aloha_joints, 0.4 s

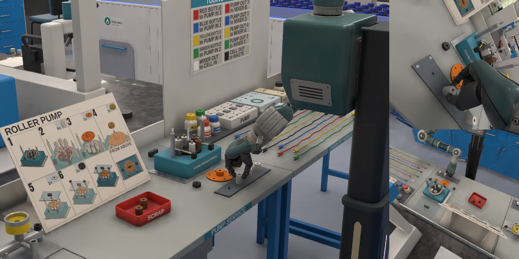R joints 40 42 -98 129 -4 -89 76, 333 -71 36, 6 -24 -97, 97 25 0, 6, tips 15 32 124, 15 62 125, 7 44 69, -10 41 61, -21 39 56. Torso joints 785. Base. Camera -528 1342 768, 55 -76 -33, -81 -59 0
[0.699, 0.738, -1.716, 2.252, -0.077, -1.560, 1.326, 0.06, 0.015, 0.032, 0.124, 0.015, 0.062, 0.125, 0.007, 0.044, 0.069, -0.010, 0.041, 0.061, -0.021, 0.039, 0.056, 0.785, 0.000, 0.000, 0.000]

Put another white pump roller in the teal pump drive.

[0.707, 0.742, -1.705, 2.276, -0.063, -1.577, 1.316, 0.00, 0.016, 0.044, 0.120, 0.017, 0.049, 0.121, 0.007, 0.044, 0.065, -0.010, 0.041, 0.058, -0.021, 0.040, 0.053, 0.786, 0.000, 0.000, 0.000]
